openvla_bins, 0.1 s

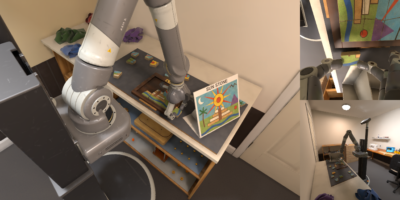R 142 62 927, 13 72 68, 70 -55 46, 36, tips 0 -31 158, 30 110 168, 0 28 160, -30 112 167. Base. Camera 1570, 3 -67 -74

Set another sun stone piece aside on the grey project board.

119 113 130 128 140 141 34 128 128 128 128 127 128 128 128 128 128 126 129 128 128 128
